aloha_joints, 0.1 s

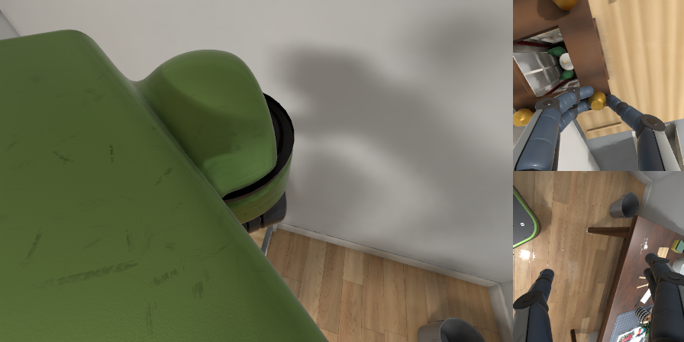R joints 21 -21 111 0 -105 -1, 339 -316 111, 40 -15 -90, 85 -31 43, 126, tips 0 -75 146, 12 74 147, -12 74 147. L joints 89 44 41 -34 -103 -65, 34 819 208, 3 1 -100, -89 -45 -3, 19, tips 0 19 146, 12 -16 147, -12 -19 147. Torso joints 842. Base. Head 68 55. Camera 59 70 998, 22 54 -82, 93 -38 0
[1.554, 0.767, 0.721, -0.595, -1.793, -1.131, 0.15, 0.000, 0.019, 0.146, 0.012, -0.016, 0.147, -0.012, -0.019, 0.147, 0.361, -0.362, 1.933, -0.001, -1.828, -0.010, 1.00, 0.000, -0.075, 0.146, 0.012, 0.074, 0.147, -0.012, 0.074, 0.147, 0.842, 0.000, 0.000, 0.000, 1.181, 0.952]

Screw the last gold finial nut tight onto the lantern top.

[1.554, 0.762, 0.729, -0.601, -1.784, -1.151, 0.01, 0.000, 0.004, 0.140, 0.012, -0.005, 0.143, -0.012, -0.005, 0.143, 0.361, -0.362, 1.933, 0.000, -1.828, -0.010, 1.00, 0.000, -0.075, 0.146, 0.012, 0.074, 0.147, -0.012, 0.074, 0.147, 0.842, 0.000, 0.000, 0.000, 1.181, 0.952]
